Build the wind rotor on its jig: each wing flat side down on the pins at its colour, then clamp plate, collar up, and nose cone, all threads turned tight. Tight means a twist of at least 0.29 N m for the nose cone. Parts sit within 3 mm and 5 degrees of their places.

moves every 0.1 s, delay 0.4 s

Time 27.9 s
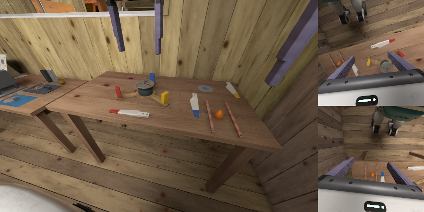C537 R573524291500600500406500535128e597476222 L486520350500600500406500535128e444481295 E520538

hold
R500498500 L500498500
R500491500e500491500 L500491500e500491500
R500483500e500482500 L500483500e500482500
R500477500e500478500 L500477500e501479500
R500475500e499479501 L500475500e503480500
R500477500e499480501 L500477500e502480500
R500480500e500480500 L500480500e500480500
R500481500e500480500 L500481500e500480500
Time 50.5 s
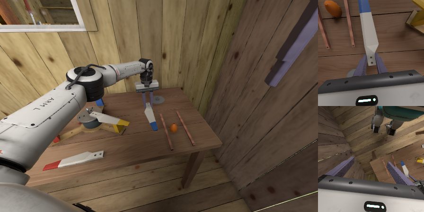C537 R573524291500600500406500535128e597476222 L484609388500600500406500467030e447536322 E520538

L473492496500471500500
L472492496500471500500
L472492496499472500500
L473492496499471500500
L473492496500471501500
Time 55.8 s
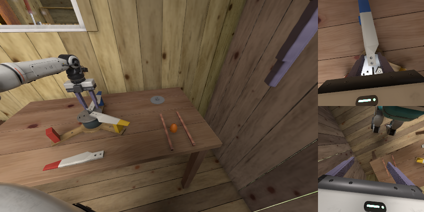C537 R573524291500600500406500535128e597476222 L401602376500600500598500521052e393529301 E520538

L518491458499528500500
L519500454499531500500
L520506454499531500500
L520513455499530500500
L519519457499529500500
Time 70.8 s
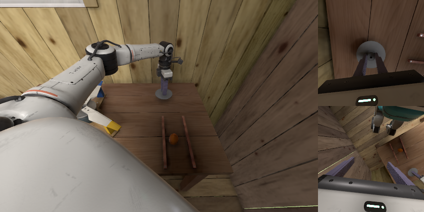C545 R589521270500600500420500560128e591473197 L511608391500600500528500404030e457535339 E537545

L489497495
L476493489
L463490485
L456489482
L453489479
L453488479
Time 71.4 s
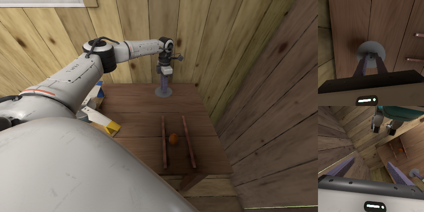C545 R588521270500600500420500560128e591473197 L508605389499600500528500404030e449533339 E537545

L452488479
L452488480
L452488480
L452488479
L452488479
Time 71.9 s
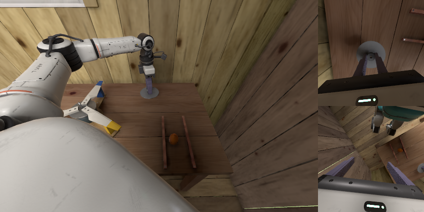C545 R588521270500600500420500560128e591473197 L483599378500600500528500404030e420532332 E537545

L452487480
L452488480
L453488480
L452488480
L452488480e479515468
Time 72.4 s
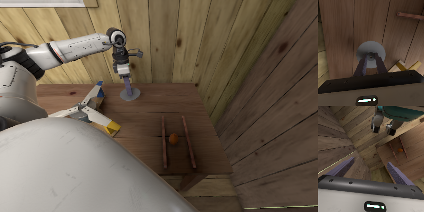C545 R589521270500600500420500560128e591473197 L457593367500600500528500404030e398535317 E537545

L453488480e483517470
L453489480e483510467
L452493480e483501463
L453498480e485493463
L462501484e488491466
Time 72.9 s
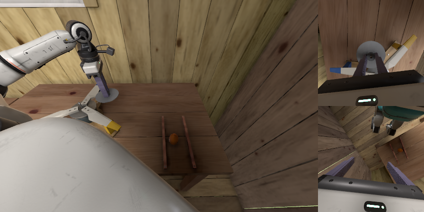C545 R589521270500600500420500560128e591473197 L430586356500600500528500404030e384542298 E537545

L472502488e493493476
L486501494e496495486
L496501499
L500500500
hold
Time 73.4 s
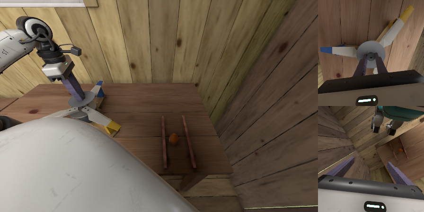C545 R588521270500600500420500560128e591473197 L407585346500600500528500404030e377541280 E537545

L500500500
L501504500
L501509501e499496497
L501511501e499492497
L500511500e499494496
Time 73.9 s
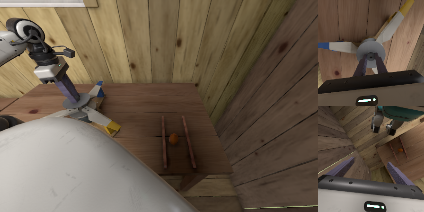C545 R589521270500600500420500560128e591473197 L404585345500600500528500404030e376540279 E537545

L500513500
L500515500
L500513500
L500510500
L500505500
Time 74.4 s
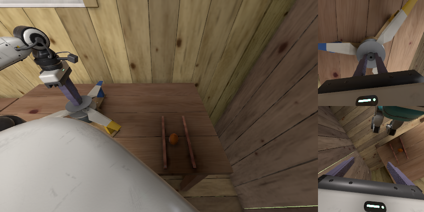C545 R588521270500600500420500560128e591473197 L405591345500600500528500404030e376538277 E537545

hold
hold
L500501500500500500522
hold
hold
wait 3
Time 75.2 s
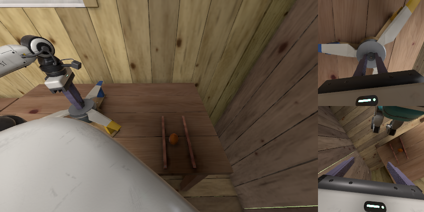C545 R588521270500600500420500560128e591473197 L405595345500600500528500404030e376537276 E537545

L500493500
L501480500
L508476498500502500518e501492503
L519481494500504500500e501487503
L533491490500507500500
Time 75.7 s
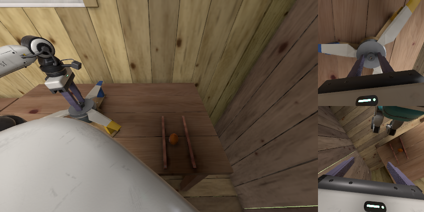C545 R589521270500600500420500560128e591473197 L405594345500600500528500404052e376537276 E537545

L545500487500509500500
L550506486500509500500
L552507485499510499500
L552507485499510499500
L551507485500510499500
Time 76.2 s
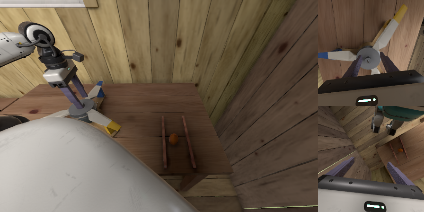C545 R588521270500600500420500560128e591473197 L418587341499600500519500402070e377534280 E537545

L552507485500510499500
L552507485500510499500
L552507485500510499500
L551507485499510499500
L551507485499510499500
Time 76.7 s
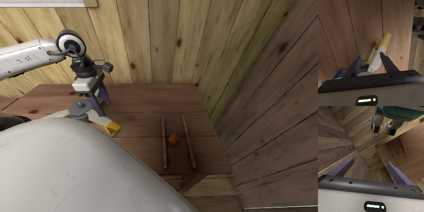C545 R589521270500600500420500560128e591473197 L447591332499600500500500400070e383534296 E537545

L552508485500510499500e543508544
Re501500500 L552510485500510500500e548505540
L551510485500510499500
L551510485500510499500
L551510485500510499500
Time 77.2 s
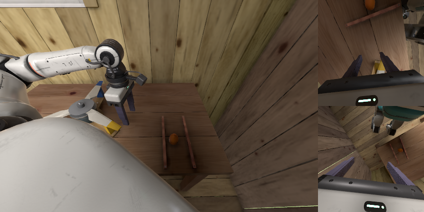C545 R588521270500600500420500560128e591473197 L476595324500600500480500402070e402539321 E537545

L551510485500510499500
L550510485500510499500e557505513
L545509487500509499500
L535507490500507499500
L521505493500504499500
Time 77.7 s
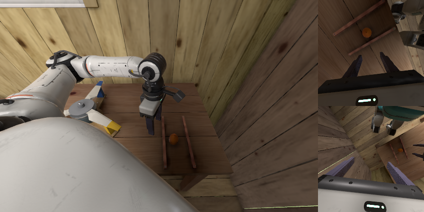C545 R589521270500600500420500560128e591473197 L504601315499600500462500408070e433543337 E537545

L508502497500502499500
hold
hold
L500500500
L500502500
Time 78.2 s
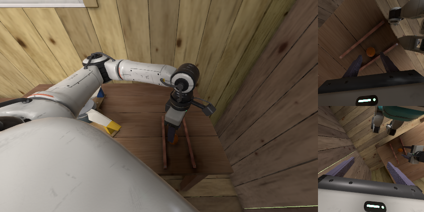C545 R588521270500600500420500560128e591473197 L520604310500600500452500412070e451544339 E537545

L500509500
L500517500
L501524500
L501528500
L500525500
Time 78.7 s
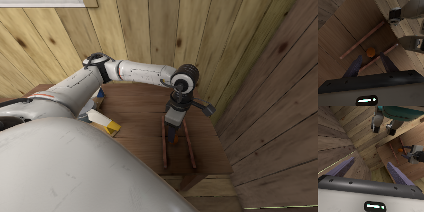C545 R588521270500600500420500560128e591473197 L520606311500600500452500412070e451545339 E537545

L500518500500500500460
L500510500
L500504500
hold
hold
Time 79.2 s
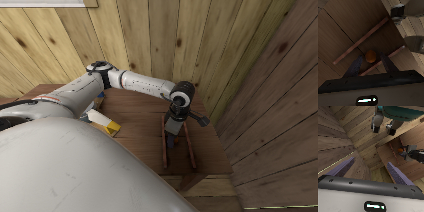C545 R589521270500600500420500560128e591473197 L520619311500600500452500412070e451551338 E537545

L500500500500500500460
hold
L500498500
L500489500
L500478500
L500472500
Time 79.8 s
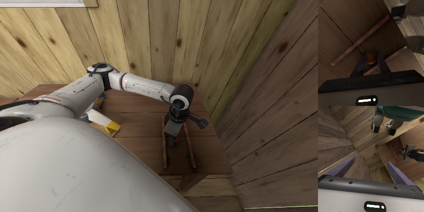C545 R589521270500600500420500560128e591473197 L520620311500600500452500412041e451552338 E537545

L500472500
L500482500
L500494500
hold
hold
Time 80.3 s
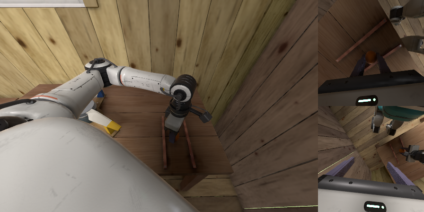C545 R589521270500600500420500560128e591473197 L520609311500600500452500412041e451547339 E537545

L493498502500492500500
L485496504500484500500
L476494507500475500500
L470493509500468500500
L467492510500464500500e463493494
L465491510500463501500e462490492
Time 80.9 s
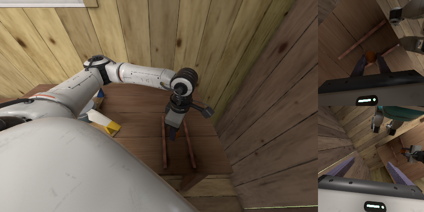C545 R588521270500600500420500560128e591473197 L518606311500600500459500409041e447546339 E537545

L465491510500463501500
L465491510500462500500
L465491511500462500500
L465491510499463501500
L465491510499463501500
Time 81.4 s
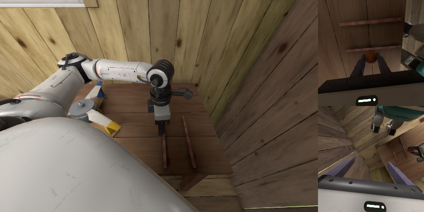C545 R588522270500600500420500560128e592474197 L501603316500600500522500402041e426543335 E537545

L465491510500462501500
L465491511500462500500
L465492511500463500500
L465492510500463501500
L465492510500462501500
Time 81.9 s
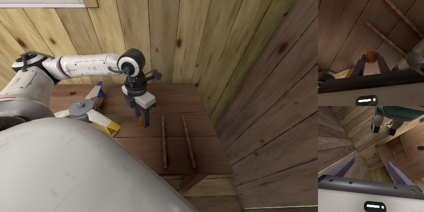C545 R588522270500600500420500560128e592474197 L481598322500600499581499442041e405539323 E537545

L465493510500462501500e477497471
L465494511500463501500e479500472
L465494511500463501500e482500472
L465494510500463500500e484498471
L465495510500463500500e487498473
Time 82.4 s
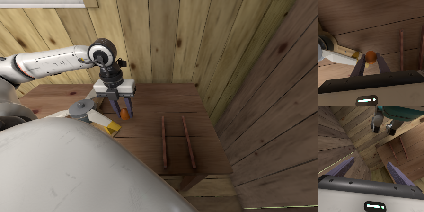C545 R589522270500600500420500560128e591474197 L462593328501600500599499512041e388536306 E537545

L465494510500463501500e489499476
L465494511500462501500
L465494511500462501500
L465494510500463501500
L465494510500463501500e495499484
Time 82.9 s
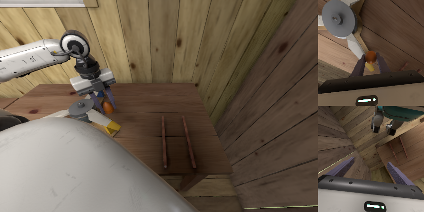C545 R588521270500600500420500560128e591473197 L442590334501600500567499575041e380535291 E537545

L465494510500463500500e496499485
L465495510500463500500e497493486
L466496510500464501500e498487488
L469498510501466501500e499490491
L476501508501473501500
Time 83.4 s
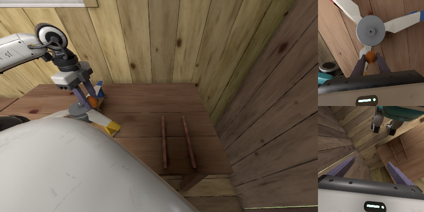C545 R589521270500600500420500560128e591474197 L423586339501600500500500600041e377533281 E537545

L483502505500482501500
L491502502500491500500
hold
hold
hold
